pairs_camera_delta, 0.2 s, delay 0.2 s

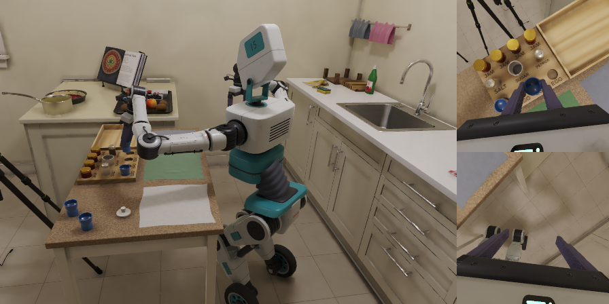R 53 -229 1859, -4 90 44, 63 -31 71, 128. L -480 -44 1474, -36 81 47, 22 -42 88, 43. Base. Camera 744, 4 -90 -44

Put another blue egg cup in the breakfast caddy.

R: position x=+0 y=+0 z=+0 rotation rx=-0.1 ry=+0.0 rz=+0.0 | L: position x=-11 y=-22 z=+66 rotation rx=+0.0 ry=+4.4 rz=+3.3 grip=-3
